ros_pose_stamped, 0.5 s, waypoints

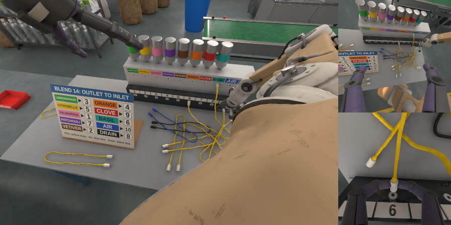R 201 -649 49, 19 -26 -95, 81 59 0, 10, tips 0 -15 130, 0 12 130. L 365 -166 555, 11 -57 -82, -83 -51 25, 126, tips 0 75 146, 0 -74 147. Base. Head -45 52. Camera 67 -57 706, 43 -43 -79, -71 -71 0
right_pose: {position: {x: 0.2013, y: -0.6494, z: 0.0493}, orientation: {x: 0.445, y: 0.880, z: -0.073, w: 0.146}}
right_gripper: {position: 0.0097}
right_thumb: {thumb_x: 0.0000, thumb_y: -0.0145, thumb_z: 0.1296}
right_index: {index_x: 0.0000, index_y: 0.0118, index_z: 0.1303}
left_pose: {position: {x: 0.3653, y: -0.1658, z: 0.5546}, orientation: {x: 0.848, y: -0.434, z: 0.186, w: 0.241}}
left_gripper: {position: 0.1261}
left_thumb: {thumb_x: 0.0000, thumb_y: 0.0745, thumb_z: 0.1460}
left_index: {index_x: 0.0000, index_y: -0.0741, index_z: 0.1465}
base: {forward: 0.0000, left: 0.0000, turn_left: 0.000}
head: {pan: -0.785, tilt: 0.909}

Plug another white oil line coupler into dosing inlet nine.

right_pose: {position: {x: 0.2128, y: -0.6661, z: 0.0514}, orientation: {x: 0.442, y: 0.885, z: -0.064, w: 0.130}}
right_gripper: {position: 0.0000}
right_thumb: {thumb_x: 0.0000, thumb_y: -0.0057, thumb_z: 0.1246}
right_index: {index_x: 0.0000, index_y: -0.0023, index_z: 0.1225}
left_pose: {position: {x: 0.3651, y: -0.1655, z: 0.5547}, orientation: {x: 0.848, y: -0.434, z: 0.186, w: 0.241}}
